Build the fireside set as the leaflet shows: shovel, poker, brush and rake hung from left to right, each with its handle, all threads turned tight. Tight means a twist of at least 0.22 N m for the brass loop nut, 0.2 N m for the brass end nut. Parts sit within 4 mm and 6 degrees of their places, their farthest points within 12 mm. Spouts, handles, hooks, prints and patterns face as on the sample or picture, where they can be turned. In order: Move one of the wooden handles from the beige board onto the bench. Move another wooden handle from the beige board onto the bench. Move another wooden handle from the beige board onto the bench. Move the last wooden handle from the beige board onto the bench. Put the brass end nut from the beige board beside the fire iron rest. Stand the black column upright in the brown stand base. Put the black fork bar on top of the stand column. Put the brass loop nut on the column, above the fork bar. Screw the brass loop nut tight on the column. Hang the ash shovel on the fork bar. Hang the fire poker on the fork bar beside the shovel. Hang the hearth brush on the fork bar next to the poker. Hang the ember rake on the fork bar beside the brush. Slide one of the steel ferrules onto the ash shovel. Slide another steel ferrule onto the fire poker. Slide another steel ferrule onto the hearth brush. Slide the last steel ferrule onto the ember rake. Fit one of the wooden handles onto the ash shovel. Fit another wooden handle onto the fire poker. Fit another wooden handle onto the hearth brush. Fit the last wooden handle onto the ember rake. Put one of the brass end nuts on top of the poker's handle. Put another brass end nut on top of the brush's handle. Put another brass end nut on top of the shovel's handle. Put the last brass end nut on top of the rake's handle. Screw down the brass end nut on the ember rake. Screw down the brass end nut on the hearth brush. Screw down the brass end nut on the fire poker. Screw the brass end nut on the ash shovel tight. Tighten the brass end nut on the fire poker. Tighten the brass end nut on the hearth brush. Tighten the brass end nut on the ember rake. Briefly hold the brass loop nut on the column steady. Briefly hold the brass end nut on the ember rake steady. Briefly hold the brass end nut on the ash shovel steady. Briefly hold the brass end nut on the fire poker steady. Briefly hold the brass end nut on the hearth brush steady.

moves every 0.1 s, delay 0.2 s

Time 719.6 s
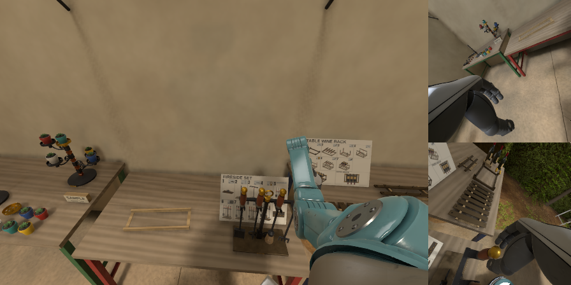C533 R594644383483598507591519462035t515521624i521572625m504572626e565603319 L408683179500600500565500424049t515485624i521421626m504421625e468587133 E459533

R498500502500442501500
R499500501500443500500e533497473
R499500501500443500500
R498499501500443501500
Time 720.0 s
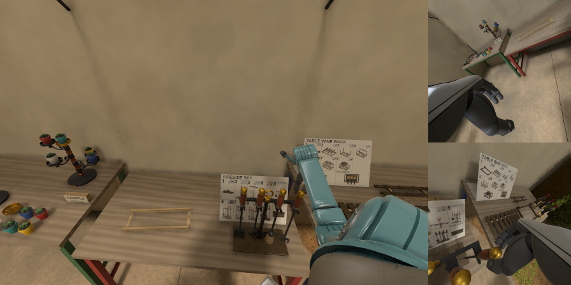C533 R593644384483598491588519543035t515521624i521572625m504572626e576607305 L408683179500600500565500424049t515485624i521421626m504421625e468587133 E459533

R498499501500443501500
R499499500500442501500
R499499500500442501500
R499499499500443501500
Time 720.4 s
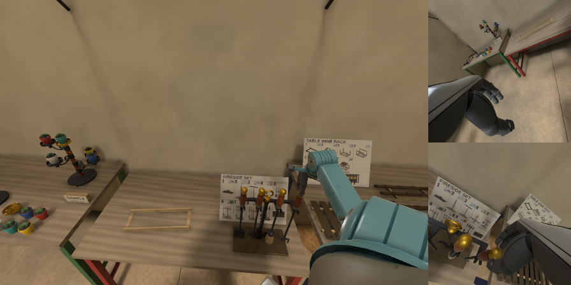C533 R592644383496598481526520594035t515521624i521572625m504572626e589603298 L408683179500600500565500424049t515485624i521421626m504421625e468587133 E459533

R499500499500443501500
R500500499500443501500
R500499499500442501500
R500499498500442501500
